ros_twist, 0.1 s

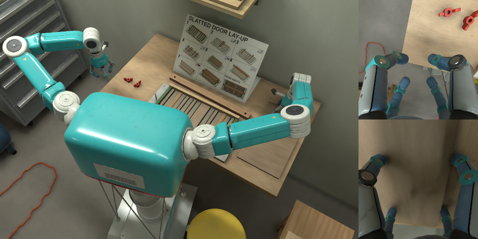R 436 -578 817, -10 2 -99, 48 -87 -6, 121, tips 0 -67 123, 68 0 123, 0 68 123, -67 0 123. L 358 292 934, 1 0 -100, 71 -71 1, 44, tips 0 29 123, 29 0 123, 0 -29 123, -29 0 123. Base. Camera -461 -362 2005, 52 18 -84, 29 -96 -3

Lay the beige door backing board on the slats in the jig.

right_twist: {linear: {x: -0.122, y: 0.036, z: 0.000}, angular: {x: 0.00, y: 0.00, z: 0.00}}
right_gripper: {position: 0.120}
right_thumb: {thumb_x: 0.000, thumb_y: 0.000, thumb_z: 0.000}
right_index: {index_x: 0.000, index_y: 0.000, index_z: 0.000}
right_middle: {middle_x: 0.000, middle_y: 0.000, middle_z: 0.000}
right_ring: {ring_x: 0.000, ring_y: 0.000, ring_z: 0.000}
left_twist: {linear: {x: 0.000, y: 0.000, z: 0.000}, angular: {x: 0.00, y: 0.00, z: 0.00}}
left_gripper: {position: 0.044}
left_thumb: {thumb_x: 0.000, thumb_y: 0.000, thumb_z: 0.000}
left_index: {index_x: 0.000, index_y: 0.000, index_z: 0.000}
left_middle: {middle_x: 0.000, middle_y: 0.000, middle_z: 0.000}
left_ring: {ring_x: 0.000, ring_y: 0.000, ring_z: 0.000}
cmd_vel: {linear: {x: 0.000, y: 0.000}, angular: {z: 0.00}}
